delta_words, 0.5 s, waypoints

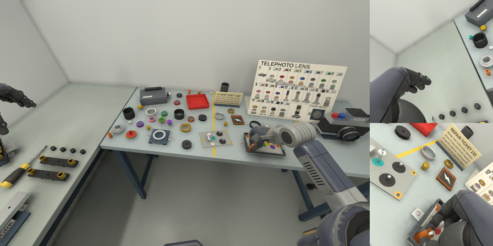R 304 543 399, 0 100 0, -12 0 99, 2, tips 16 34 124, 16 58 125, 6 45 63, -10 43 56, -22 42 50. L -496 299 327, 0 100 0, 11 0 -99, 96, tips 15 12 123, 21 -106 124, 4 -106 125, -13 -107 122, -28 -104 102. Base. Camera 592, 0 71 71, 100 0 0

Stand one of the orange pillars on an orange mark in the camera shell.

R down 5 tipaway 0 close 2t502511497i502490496m500500500r500500500l500500500 L right 0 tipaway 0i498500500m500515500r500508501l500501501
